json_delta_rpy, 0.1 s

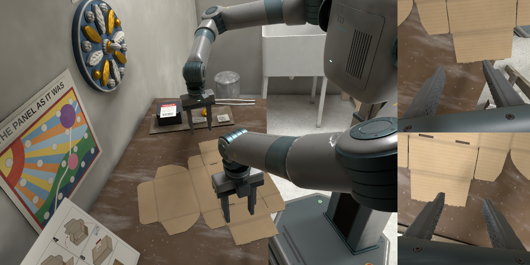R 546 -256 121, 0 0 -100, 100 0 0, 64. L 543 190 127, -1 1 -100, -100 -4 1, 64. Base. Camera 709 668 820, -13 -78 -61, -97 24 -10

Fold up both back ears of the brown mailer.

{}
